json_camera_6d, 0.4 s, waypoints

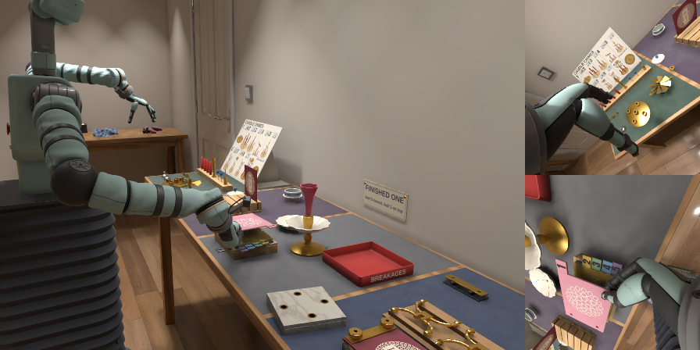R -64 152 1149, 21 -8 97, 8 99 7, 0, tips 13 33 104, 18 42 105, 3 42 105. L -508 -230 1790, 0 97 23, -88 11 -46, 81, tips 13 10 103, 18 -89 104, 3 -90 105. Base. Camera 1289, 0 -97 -23
{"right": {"position": [-0.064, 0.152, 1.149], "rotation": [0.974, -0.066, -0.215, 0.082, 0.994, 0.067], "gripper": 0.000, "thumb": [0.013, 0.033, 0.104], "index": [0.018, 0.042, 0.105], "middle": [0.003, 0.042, 0.105]}, "left": {"position": [-0.508, -0.230, 1.790], "rotation": [0.472, 0.201, -0.858, -0.882, 0.108, -0.459], "gripper": 0.081, "thumb": [0.013, 0.010, 0.103], "index": [0.018, -0.089, 0.104], "middle": [0.003, -0.090, 0.105]}, "base": [0.000, 0.000, 0.000]}

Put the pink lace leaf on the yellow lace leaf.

{"right": {"position": [-0.064, 0.155, 1.149], "rotation": [0.974, -0.071, -0.217, 0.088, 0.994, 0.072], "gripper": 0.000, "thumb": [0.016, 0.064, 0.086], "index": [0.016, 0.021, 0.093], "middle": [0.004, 0.031, 0.099]}, "left": {"position": [-0.508, -0.230, 1.790], "rotation": [0.472, 0.200, -0.859, -0.882, 0.108, -0.459], "gripper": 0.081, "thumb": [0.013, 0.010, 0.103], "index": [0.018, -0.089, 0.104], "middle": [0.003, -0.090, 0.105]}, "base": [0.000, 0.000, 0.000]}
